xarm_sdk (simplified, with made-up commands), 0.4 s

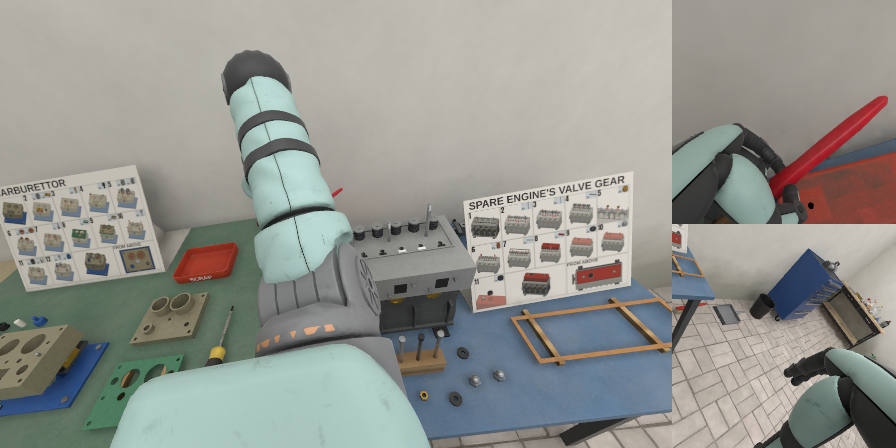R 456 -326 1073, 0 0 -100, 98 21 0, 81, tips 13 -10 103, 18 89 104, 3 90 105. L 63 709 906, 55 -26 -79, 0 -95 32, 4, tips 15 -27 90, 15 -49 90, 5 -38 52. Base. Head 80 39. Camera 80 85 1364, 5 77 -64, 97 -18 -14
right.set_servo_cartesian([455.5, -326.0, 1073.4, 179.9, 0.1, 102.3])
right.set_gripper_position(850)
right.move_thumb(12.7, -10.4, 103.3)
right.move_index(17.8, 89.1, 104.2)
right.move_middle(3.4, 89.6, 105.2)
left.set_servo_cartesian([62.9, 709.4, 906.4, 158.2, -31.5, 11.9])
left.set_gripper_position(40)
left.move_thumb(14.9, -27.1, 89.8)
left.move_index(15.3, -49.4, 90.2)
left.move_middle(5.5, -37.6, 52.3)
base.move(0.0, 0.0, 0.0)
head.move(79.6, 38.6)

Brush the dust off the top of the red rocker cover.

right.set_servo_cartesian([455.6, -326.1, 1073.3, 179.9, 0.1, 102.3])
right.move_thumb(12.6, -10.2, 103.3)
right.move_index(17.8, 89.0, 104.3)
right.move_middle(3.4, 89.4, 105.3)
left.set_servo_cartesian([102.0, 744.8, 850.8, 172.2, -41.2, 9.5])
left.set_gripper_position(0)
left.move_thumb(17.5, -46.2, 78.8)
left.move_index(19.4, -32.5, 79.3)
left.move_middle(5.4, -37.7, 52.3)
base.move(0.0, 0.1, 0.0)
